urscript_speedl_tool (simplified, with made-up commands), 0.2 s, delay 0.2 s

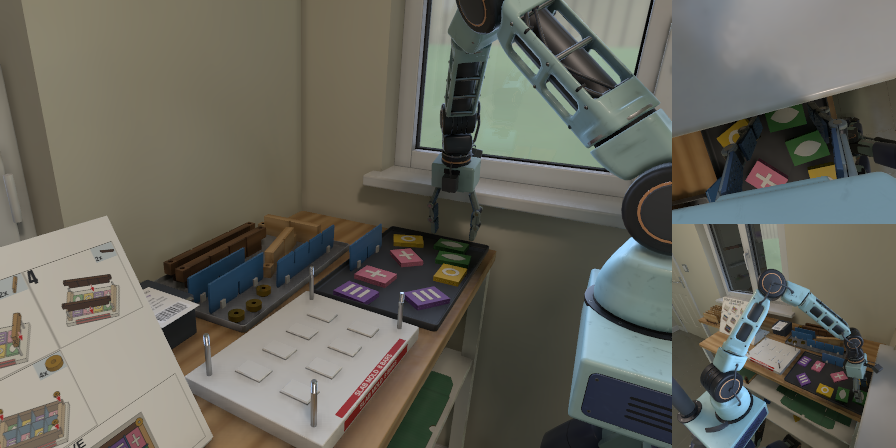R 294 397 1063, 13 96 23, 87 0 -49, 81. Base. Camera 1237, 1 35 94, 100 -2 0

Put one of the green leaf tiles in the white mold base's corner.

speedl(in_tool([-0.025, -0.004, 0.045, 0.00, 0.00, 0.00]), a=5)
rq_move(96)
set_base([0.000, 0.000, 0.00])
